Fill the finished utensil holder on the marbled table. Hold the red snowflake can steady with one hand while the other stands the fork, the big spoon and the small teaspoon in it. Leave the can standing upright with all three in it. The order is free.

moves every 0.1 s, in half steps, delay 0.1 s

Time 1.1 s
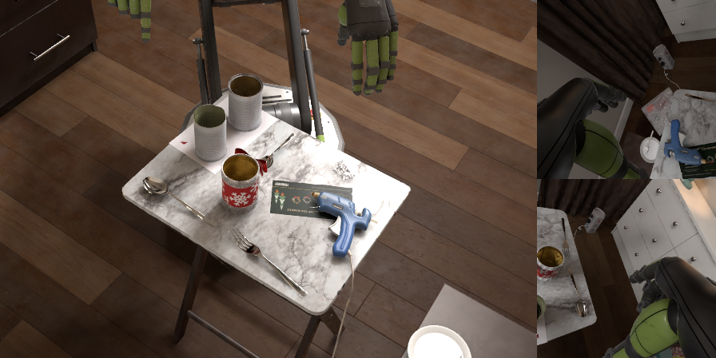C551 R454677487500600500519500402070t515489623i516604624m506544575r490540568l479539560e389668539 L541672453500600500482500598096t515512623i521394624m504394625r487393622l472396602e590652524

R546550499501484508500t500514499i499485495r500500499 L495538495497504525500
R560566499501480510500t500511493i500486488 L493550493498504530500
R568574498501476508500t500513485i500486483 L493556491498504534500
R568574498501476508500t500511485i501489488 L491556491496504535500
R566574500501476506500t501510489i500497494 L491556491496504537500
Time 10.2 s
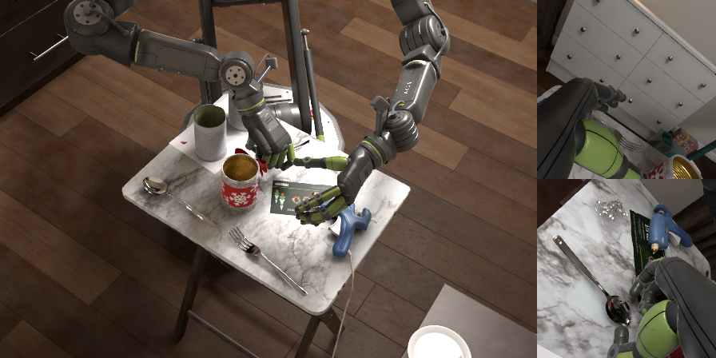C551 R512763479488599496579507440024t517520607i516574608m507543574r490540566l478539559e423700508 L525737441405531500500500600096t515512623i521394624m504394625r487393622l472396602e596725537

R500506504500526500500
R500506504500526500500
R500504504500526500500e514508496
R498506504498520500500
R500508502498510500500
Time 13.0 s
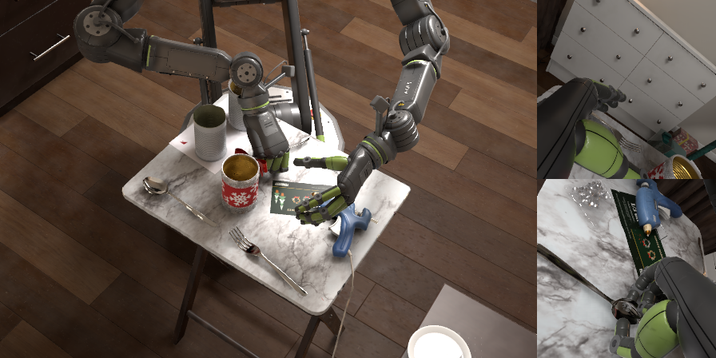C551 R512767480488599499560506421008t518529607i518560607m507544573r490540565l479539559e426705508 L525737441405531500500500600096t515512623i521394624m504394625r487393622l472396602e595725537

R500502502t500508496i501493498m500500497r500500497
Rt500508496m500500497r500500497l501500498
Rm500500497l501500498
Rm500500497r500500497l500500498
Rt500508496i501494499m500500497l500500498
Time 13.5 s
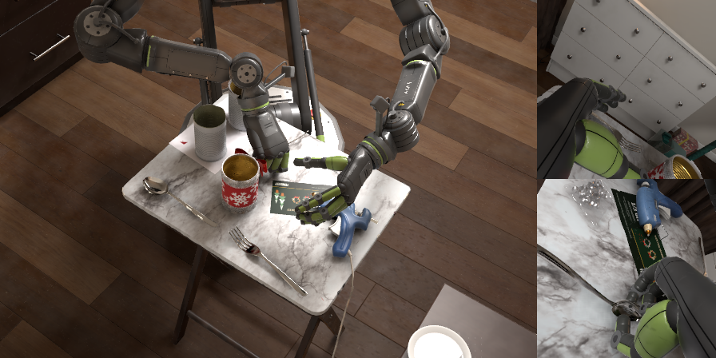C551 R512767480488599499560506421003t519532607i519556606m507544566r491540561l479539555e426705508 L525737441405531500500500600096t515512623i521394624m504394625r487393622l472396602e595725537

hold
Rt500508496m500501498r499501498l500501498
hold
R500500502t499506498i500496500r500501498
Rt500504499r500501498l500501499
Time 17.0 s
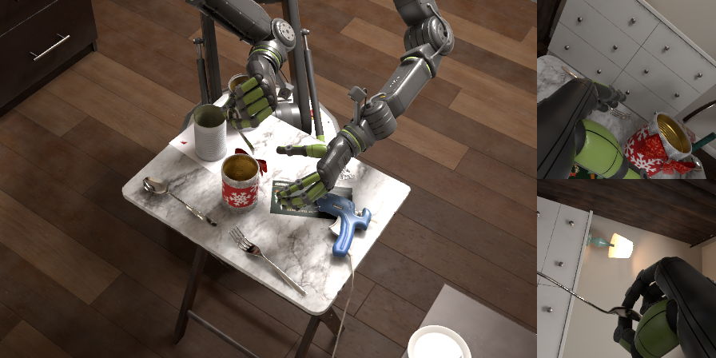C551 R491705450425520437555467423000t518538606i520552607m507545565r490543557l478541552e456652501 L518745456405531500500500600096t515512623i521394624m504394625r487393622l472396602e601731546

R496498496
R498498500
hold
hold
R500498502 L486504502
L470512502
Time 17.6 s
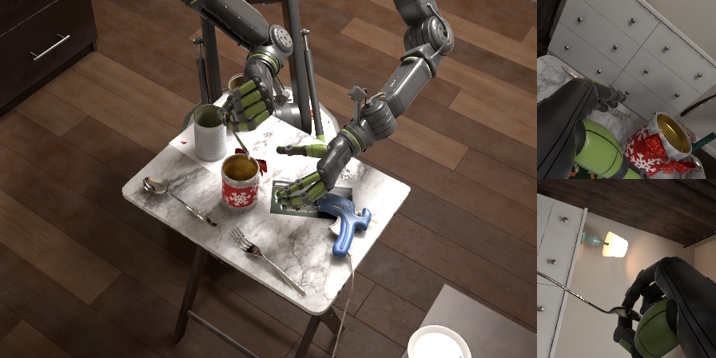C551 R490705449425518437556466424000t518538606i520552607m507545565r490543557l478541552e456652501 L517745455405531500500500600096t515512623i521394624m504394625r487393622l472396602e600732546

L458518501
L450520500
L448518500
L450514502
L460508501
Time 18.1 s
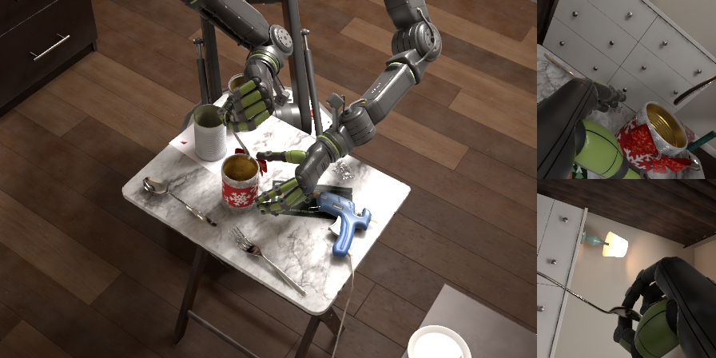C551 R490705449425518437556466424000t518538606i520552607m507545565r490543557l478541552e456652501 L505750455405531500500500600096t515512623i521394624m504394625r487393622l472396602e591734543

L470502502t500495501i500505501m500506500r500506500l500504502
L480500502t500489501i500512501m500512500r500512500l500509505
L486500502t500488501i500514501m500512500r500512500l500508504
Lt500487500i500512500m500512500r500512500l500506503
L498498502t500488500i500510500m500511500r500511500l501508503
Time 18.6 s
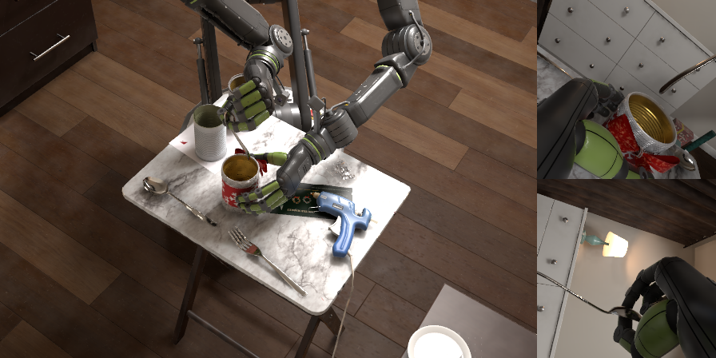C551 R490705449425518437556466424000t518538606i520552607m507545565r490543557l478541552e456652501 L498752455405531500500500600082t515502624i521406626m504404625r488404622l472403606e588734541

Lt500497501i500501500m500499500r500504500l501505502
Lt500491501i500501500m500498500
Lt500488502i500502501m500498500
Lt500488501i500505501m500502500l500501500
Li500507501m500503500
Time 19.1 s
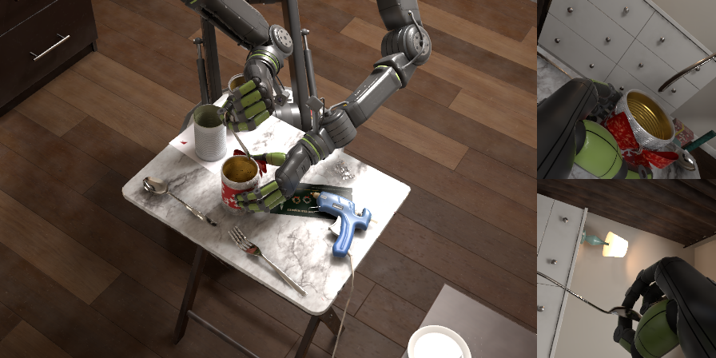C551 R490705449425518437556466424000t518538606i520552607m507545565r490543557l478541552e456652501 L498752455405531500500500600076t516498625i521407626m504407625r487409622l473409609e588734541

Lm500504500l500501500
Lm500503500
hold
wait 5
R496514496504506504500
R489532493509510505500
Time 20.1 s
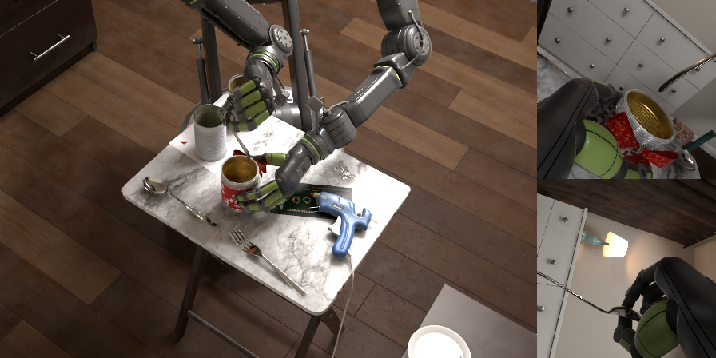C551 R490706449424518437556467424000t518538606i520552607m507545565r490543557l478541552e456652501 L498752455405531500500500600075t515498625i521408626m504407625r487409622l473411609e588734541

R489550491509512507500
R491564493509510507500
R498572498
R502574504502502502500
R505566505e517558490
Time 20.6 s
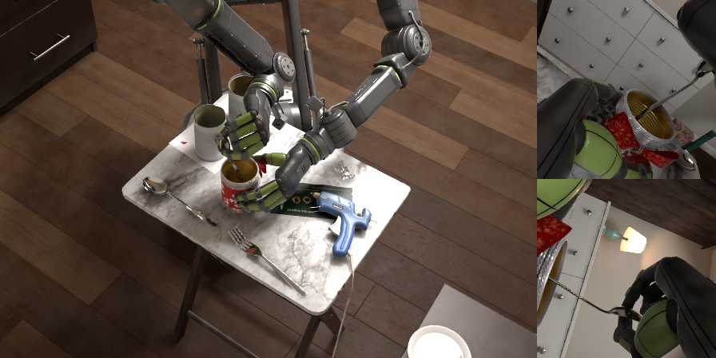C551 R488723447419518445551475417000t518538606i520552607m507545565r490543557l478541552e461662498 L498752455405531500500500600075t515498625i521408626m504407625r487409622l473411609e588734541

R505556505
R503540506
R502526504t500502500r500500501
R502510502t500501500i500499500r500500501
Rt500499500i500501500r500500499
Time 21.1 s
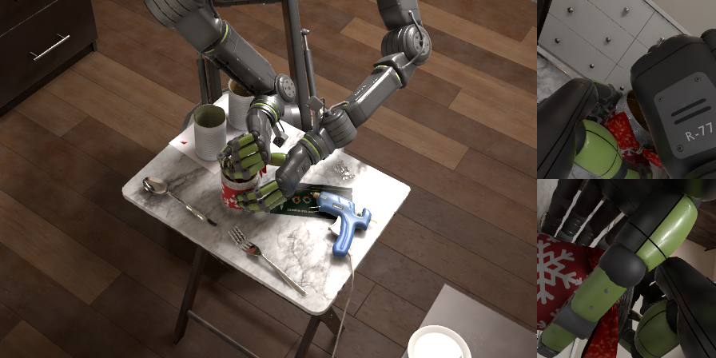C551 R489735448418518445550476417000t518538606i520552608m507545565r490542558l478541552e465673497 L498752455405531500500500600075t515498625i521408626m504407625r487409622l473411609e588734541

Rt500497500i500503500r500500499
Rt500494501i500505500
Rt499482499i498520499m500499504r500499504l501498502
Rt498481501i497523500m500499507l501498503
Rt498486500m500499507l501498503
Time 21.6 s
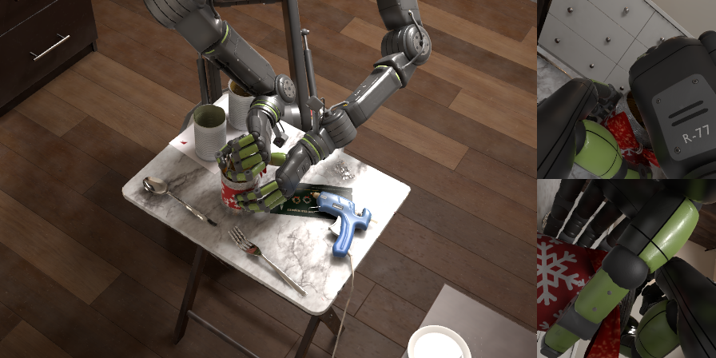C551 R489735448418518445550476417019t517522607i518569608m507544568r490541560l479539554e465673497 L498752455405531500500500600075t515498625i521408626m504407625r487409622l473411609e588734541

Ri498508500m499500505r500500502l500500505
Rr500500502
R500496504m500500502r500500502
R509484509r500500502
R520470514r500500502l501500501
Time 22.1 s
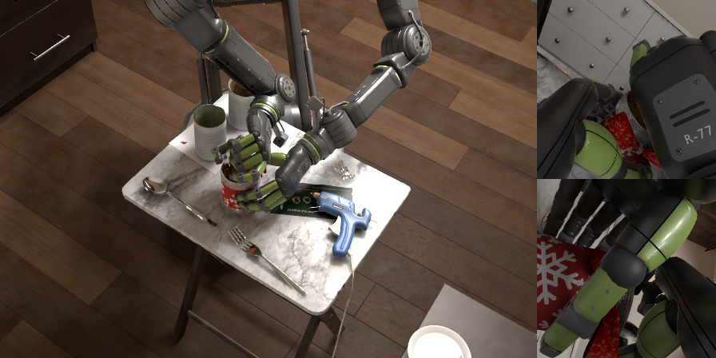C551 R490734449418518445550476417029t516516607i516577608m506543574r490541563l478539559e466673497 L498752455405531500500500600075t515498625i521408626m504407625r487409622l473411609e588734541

R531458521
R535452524
R529456523r500499501
R520468516
R511484509r500499501
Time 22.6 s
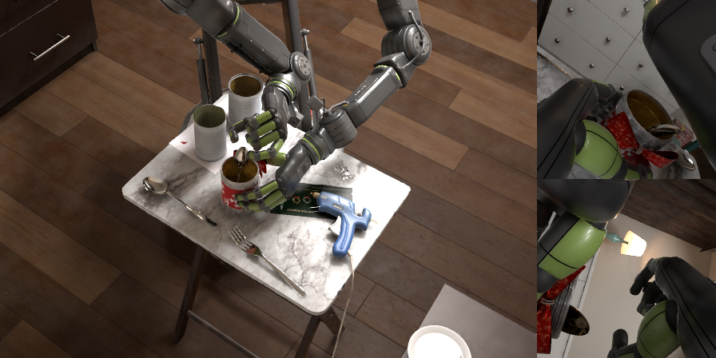C551 R497724453419518445551476417029t516516607i516577608m507543574r490541565l479539560e469667498 L498752455405531500500500600075t515498625i521408626m504407625r487409622l473411609e588734541

Lt499491500i499506500
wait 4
Rt500500501i500501502m500500501
Rt501496508i500507510m499501512
Rt501486515i502518516m498515535
Rt498477515i504524514m499537547
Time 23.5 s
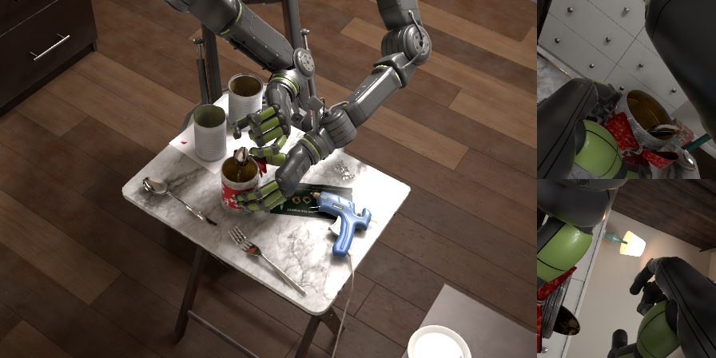C551 R498723454418518445550476417031t516516609i516580611m506543577r490540566l479539560e470666498 L498752455405531500500500600076t515499625i521408625m504408625r487409621l473411609e588734541

R500496502t499477508i507519506m501557537
Rm502543518
Rt500493499i504502500m501528502
Rm500512499
hold
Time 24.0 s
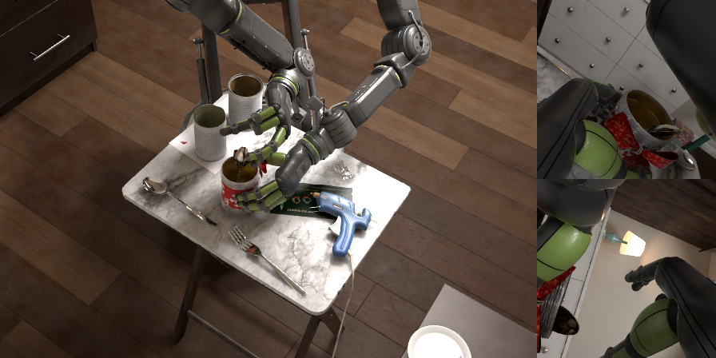C551 R498723454418518445550476417096t516488623i523604625m506601626r490540566l479539560e470665498 L498752455405531500500500600076t515499625i521408625m504408625r487409621l473411609e588734541

hold
R482488504503504492500t499511501i500486501m500488500
R464478506508506483500t499516501i500485501m500488500e447480498
R448468506513508476500t500515501i500487500m500488500e426466503
R436462508517512474500t500512500i500489500m500488500e423444513
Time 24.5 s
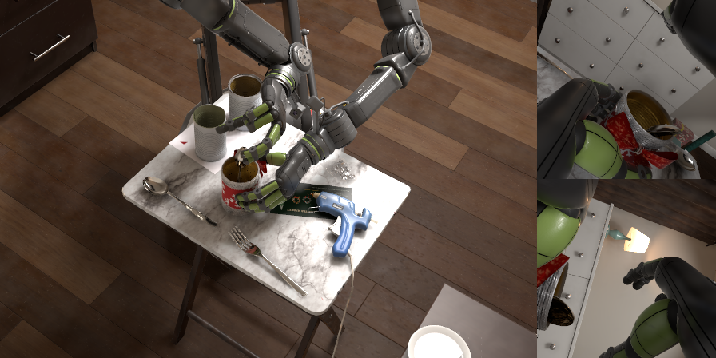C551 R493720455419527448546475415078t515500624i524592626m506595625r490540566l479539560e460661498 L498752455405531500500500600076t515499625i521408625m504408625r487409621l473411609e588734541

R435458510517514472500i500490500m500488500e418444520
R435458510515514470500t500507500i500495500m500489500e406458525
R432460508514516468500t500505500i500496500m500495500 Lt501490501
R432460508515516470500t500504500m500497500
R434460508513516470500t500503500i500497500
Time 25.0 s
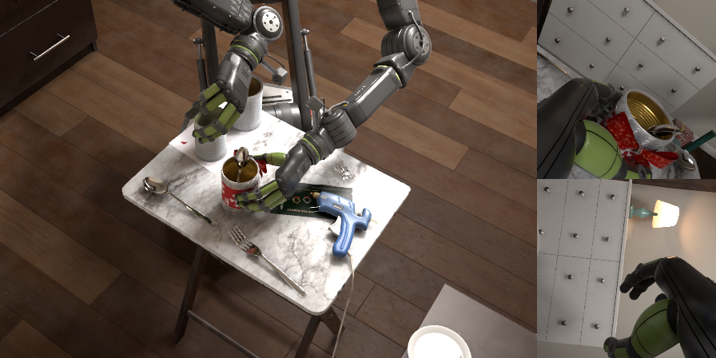C551 R474711457425556465527478406055t515511624i524581625m506581625r490540566l479539560e434650506 L498752455405531500500500600076t515499625i521408625m504408625r487409621l473411609e588734541

R436464508513518470500i500499500
R438468507511518471500
R444474507509518471500e426516537
R452486506509520471500
R462500504509520471500
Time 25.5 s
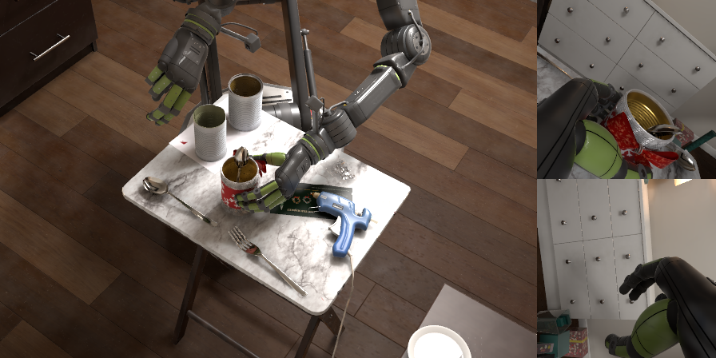C551 R459704459438576481508483402052t515513624i524580625m506580625r490540566l479539560e416650515 L498752455405531500500500600076t515499625i521408625m504408625r487409621l473411609e588734541

R472512503507520471500
R480522502505522473500
R488536501505524473500
R496546500503524471500
R500552502503522473500
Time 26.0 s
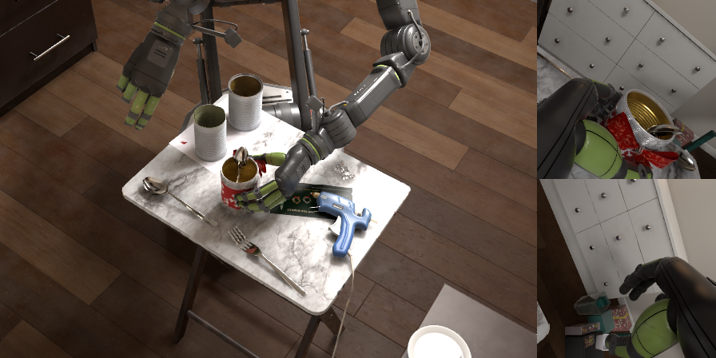C551 R453711460462593499482491402052t515513624i524580625m506580625r490540566l479539560e407658520 L498752455405531500500500600076t515499625i521408625m504408625r487409621l473411609e588734541

R502554502501522474500
R502556502501524474500
R502558502499526474500
R502566502497526476500
R502578502497524478500
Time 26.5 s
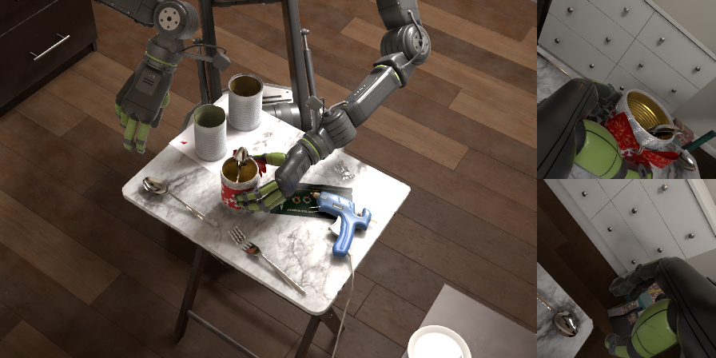C551 R454728460487599506458500409052t515513624i524580625m506580625r490540566l479539560e405666519 L498752455405531500500500600076t515499625i521408625m504408625r487409621l473411609e588734541

R502590502498520482500
R500594502496514486500
R500580502497510492500e505528491
R500560504498506496500
R500540502498502498500
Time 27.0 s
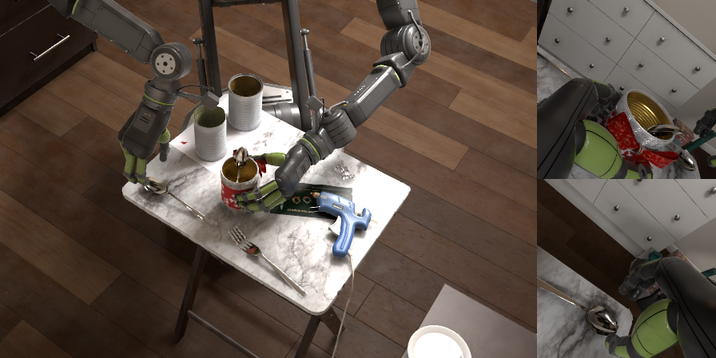C551 R454750460501600505446505416051t515513624i524580625m506580625r490540566l479539560e405674517 L498752455405531500500500600076t515499625i521408625m504408625r487409621l473411609e588734541

R500528504500502498500 Lt499491500
hold
R500500502
hold
hold
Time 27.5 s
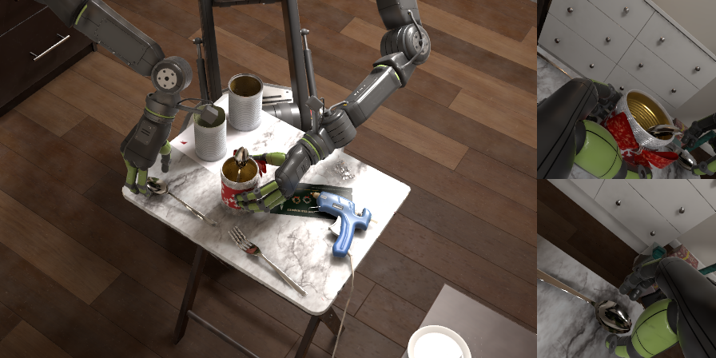C551 R454757460503600505444505417051t515513624i524580625m506580625r490540566l479539560e406677516 L498752455405531500500500600076t515499624i521409625m504408625r487409621l473411609e588734542

hold
hold
hold
R502496500
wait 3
R502500502
R504504504
R507506505
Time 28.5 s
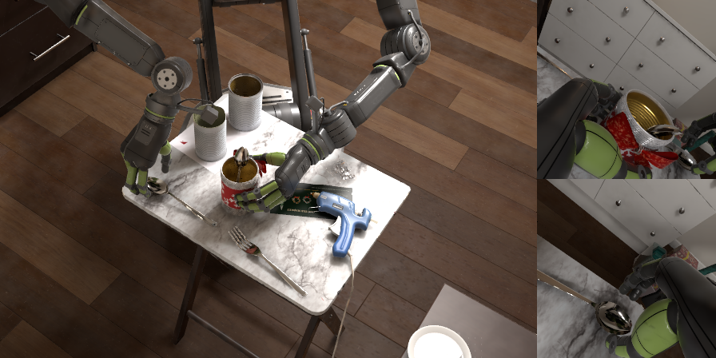C551 R455757460503600505444505417051t515513624i524580625m506580625r490540566l479539560e406677516 L498752455405531500500500600076t515499624i521409625m504408625r487409621l473411609e588734541

R507506505
R504508504
R502508502
R502508502
R502508502
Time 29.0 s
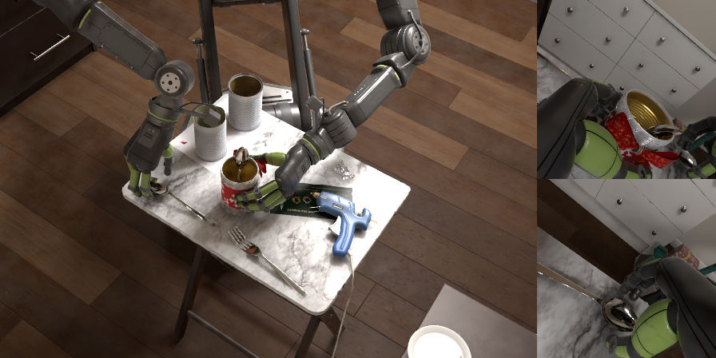C551 R455760460503600505444505417051t515513624i524580625m506580625r490540566l479539560e407678515 L498752455405531500500500600076t515499624i521409625m504408625r487409621l473411609e588734541

R500508502 Lt501490501
R500508502
R502510502
R502510502
R500508502
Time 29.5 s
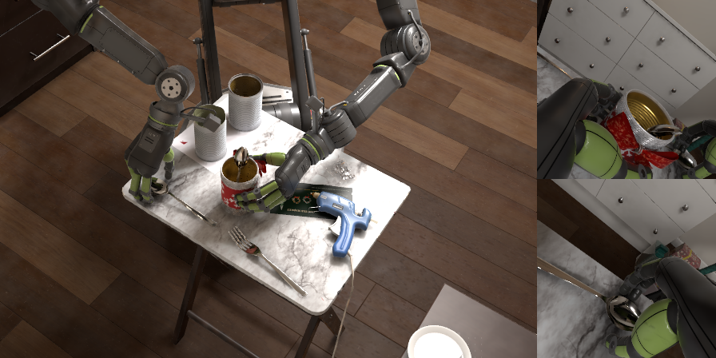C551 R456763460503600504444505417051t515513624i524579625m506580625r490540566l479539560e408680515 L498752455405531500500500600076t515499625i521408625m504408625r487409621l473411609e588734541

R500496502i500501500
Rm501501500
Ri500501500
R502498502m500501500
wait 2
Rt500505500i500495500m500495500
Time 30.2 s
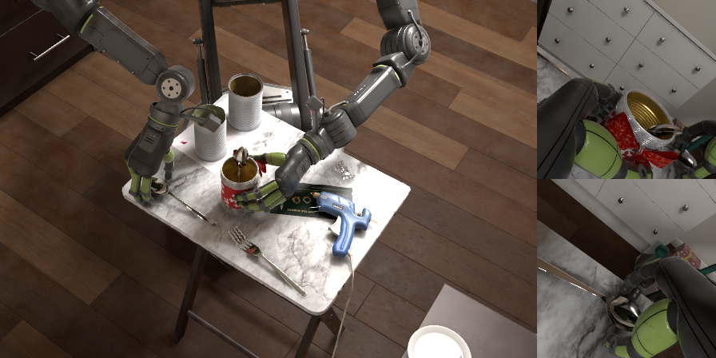C551 R456763460503600505444505417052t515514624i524580625m506581625r490540566l479539560e408680515 L498752455405531500500500600076t515499625i521409625m504408625r487409621l473411609e588734541

R500498502
Rt500505500i500495500m500495500
Rt500504500i500495500m500495500
Rt500504500i500495500m500495500
Rt500504500i500495500m500495500
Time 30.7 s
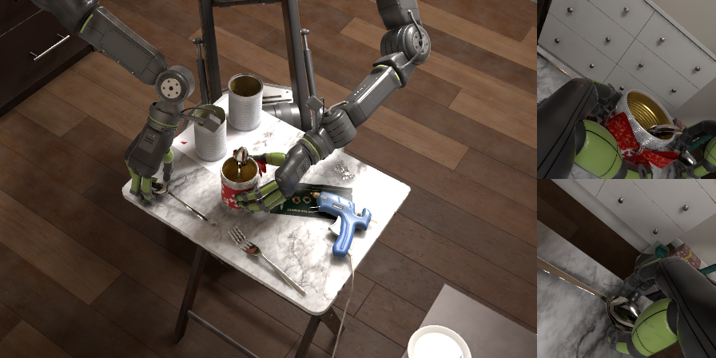C551 R456763460503600505444505417038t515520624i524573625m506573625r490540566l479539560e408680515 L498752455405531500500500600076t516499625i521409625m504408625r487409621l473411609e588734541

Rt500504500i500495500m500495500
Rt500499500i500495500m500498500 Lt499490500i501506501
Rt500499500i500495500m500501500
Ri500497500m500501500
Rt500509499m500496499
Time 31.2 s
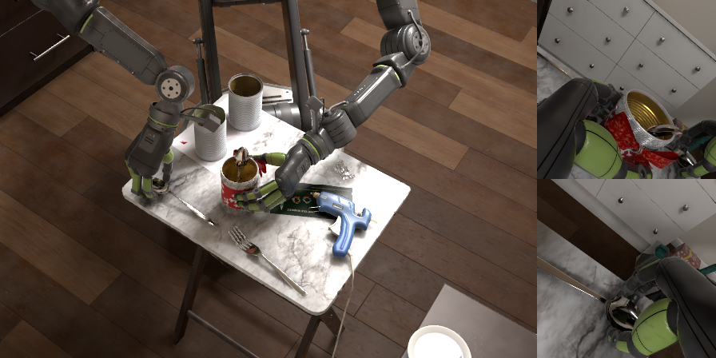C551 R455763460503600505444505417034t515520625i524567626m506571626r490540566l479539560e408680515 L498752455405531500500500600076t515499624i522409626m504408625r487409621l473411609e588734541

Rt501517496i499494498m500492497r500500497l500500497
Rt502522494i499491497m500489496
R502498502t501517495i499491497m500491497r500500497l501500497
Rm500494499r500500497l501501498
Rt500505499i500496500m500496500l501501498
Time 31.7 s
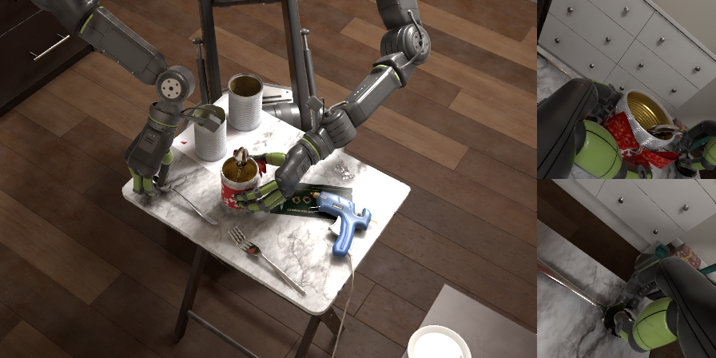C551 R456763460503600505444505417005t516540620i523559623m506560622r490540562l479539557e408680515 L498752455405531500500500600076t515499624i522409626m504408625r487409621l473411609e588734541

Rt500500501i500500501m500499501r500500497l500500498
Rt500494502i500503501m500503501r500501497l500500498
Rt499492503i500504501m500504501r500501499l500501499
Rt499497502i500499501m500499501l500501500
Rt500501500i500497500m500497500r500501501l500500501
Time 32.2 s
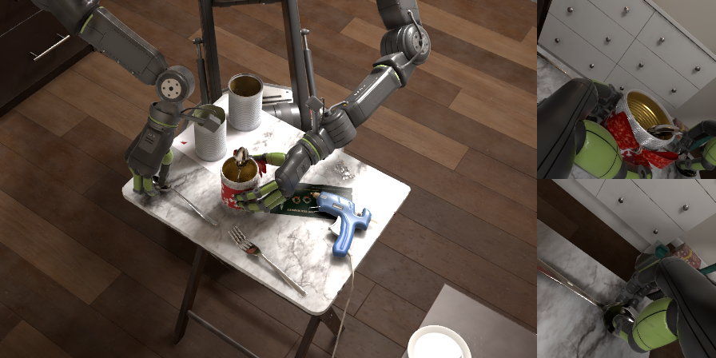C551 R456763460503600505444506417011t516535622i523561624m506562624r490541559l479541554e408680515 L498752455405531500500500600076t515499624i522409626m504408625r487409622l473411609e588734541

Rt500504499 Lt501490501i499506500
Rt501506499i500496499m500496499
Rt501506499l500500499
R500498502t500502500i500499500m500498500
Ri500499500l501500500
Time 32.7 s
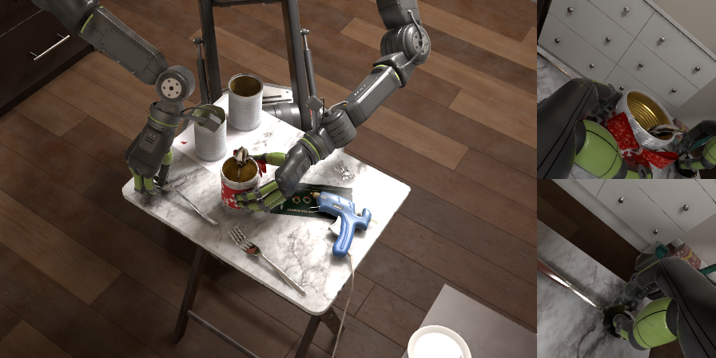C551 R456763460503600505444505417005t516537623i523557624m507558624r490542560l478540554e408680515 L498752455405531500500500600076t515499625i521409626m504408625r487409622l473411609e588734541

Rr500500501l501500501
Ri500498500
Rm500498500r500499501l500500501
Rt500502500
Rt500503500
Ri499498499m499498499
Rt500503499
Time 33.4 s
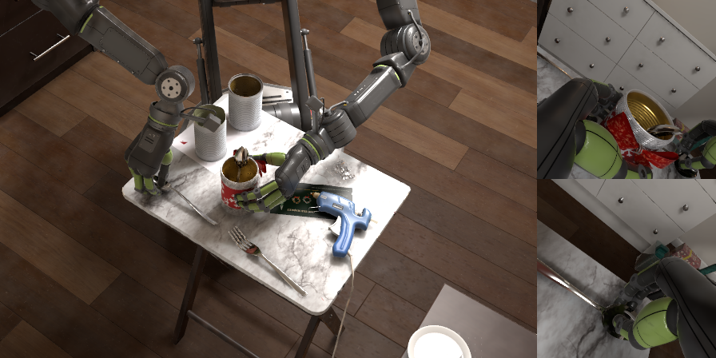C551 R456762460503600505444505417005t515537623i524557625m507557625r490541561l479540555e408680515 L498752455405531500500500600076t515499625i521409626m504408625r487409622l473411609e587734541

hold
hold
Ri500498500
hold
hold
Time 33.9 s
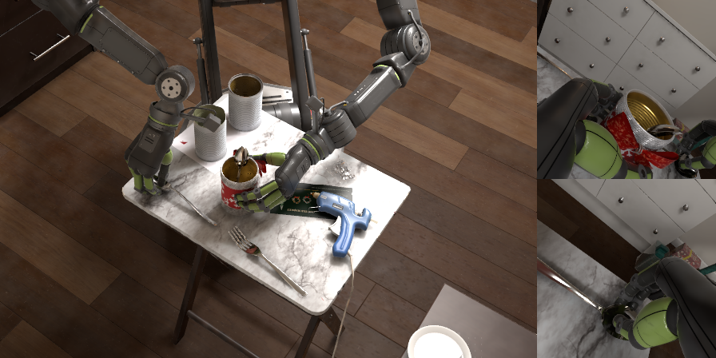C551 R456763460503600505444506417005t515537623i523556625m506557624r490541561l479540555e408680515 L498752455405531500500500600076t515499625i521409626m504408625r487409622l473411609e587734541

hold
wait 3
R500496500
R496490496
R487482491t500504499i500498499
R481472490t500504499i500498499m500498500
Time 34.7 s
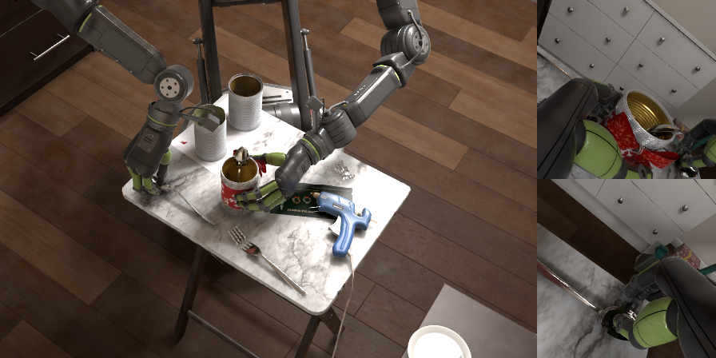C551 R455761460503600505444506417003t515538623i523556625m506556624r490541561l479540555e408680515 L498752455405531500500500600076t515499625i521409626m504408625r487409622l473411609e587734541

R477446489498498502500t500504499i500498499m500497499
R475418489499496506500t501504499i500498499r500501499
R483404494499494508500t501504499i499497499m500497499l500500499
R496398498499492510500t501504499r499501498
R504418500499490512500t499497503i501500502m501499502r500499506l500499505
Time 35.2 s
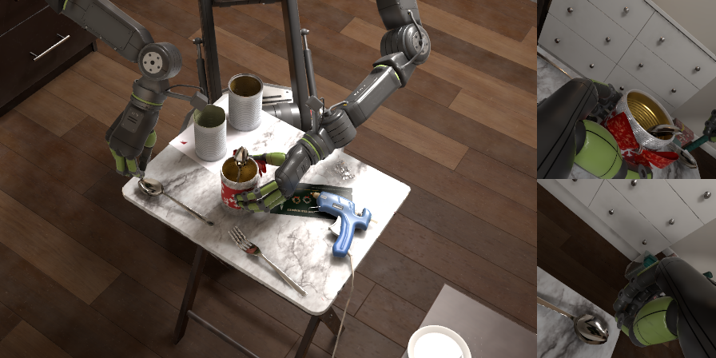C551 R449740457497600503448501415000t516543622i523553624m506553623r490542560l478540555e402671521 L498752455405531500500500600076t515499625i521409626m504408625r487409622l473411609e588734542

R506460499i501500502
R504490500t499499502i501498501m500498502
Rt500501500m500499500
R502500504t501503499l501500500
R505510505500502498500t500494500i500508500m500509500
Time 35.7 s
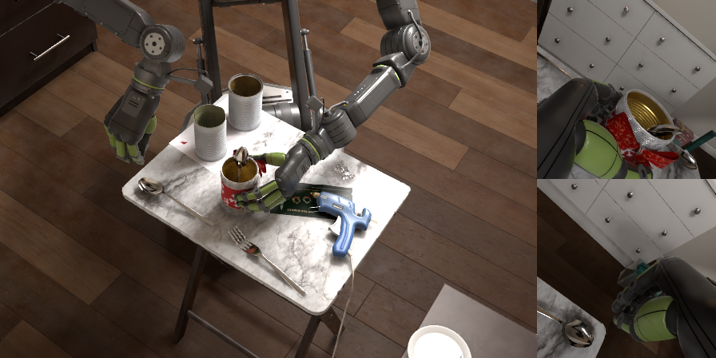C551 R449735456494600503450500413000t515541624i524552626m506552625r490541566l479539560e403670520 L498752455405531500500500600076t515499625i521409626m504408625r487409622l473411609e588734541

R507520509500502496500t500480501i500516501m500520501
R509530511501504494500t500473500i501525500m500523500
R512536513501504494500i500520500m500520500
R512538513499504494500i499514499
R512538513499504494500
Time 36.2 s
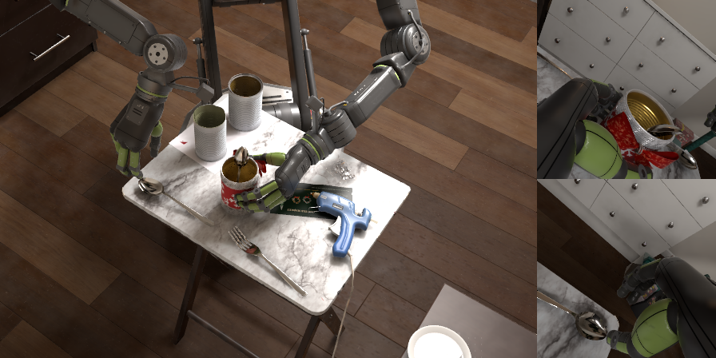C551 R452744459499600504447503415048t515515624i524578626m506578626r490541566l479539560e403673520 L498752455405531500500500600076t515499625i521409626m504408625r487409622l473411609e588734541

R509536509501504494500
R507536507502504496500
R505538505
R504534504
R502526504500500498500
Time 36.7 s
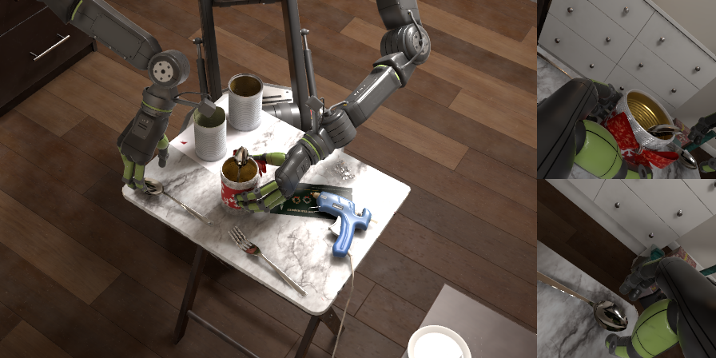C551 R453754460502600505445505416052t515514624i523581625m506580626r490541566l479539560e404677518 L498752455405531500500500600076t515499625i521409626m504408625r487409622l473411609e588734541

R500516502
R500506502
hold
hold
R502508500498500502500
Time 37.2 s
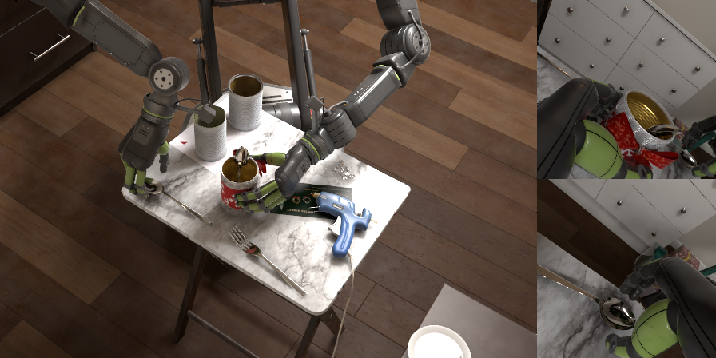C551 R453757461503600505445506416052t515514624i523581625m506580626r490541566l479539560e405679518 L498752455405531500500500600076t515499625i521409626m504408625r487409622l473411609e588734542

R502518498
R502520500
R500514500500498500500
R500508502
R500504502
